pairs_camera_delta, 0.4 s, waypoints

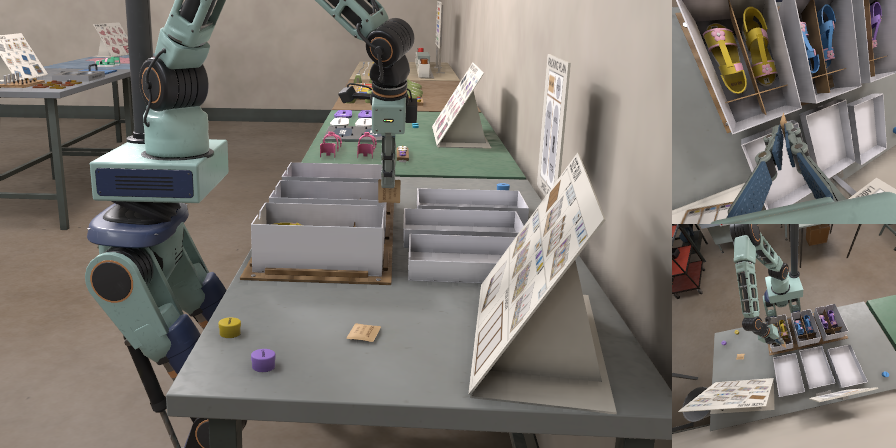R 102 -93 1502, 3 79 61, 8 -61 79, 6. Base. Camera 524, 0 -96 -29

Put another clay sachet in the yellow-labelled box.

position x=-34 y=-11 z=+37 rotation rx=+0.2 ry=-0.6 rz=+0.4 | base forward=+0 left=+0 turn_left=+0.0
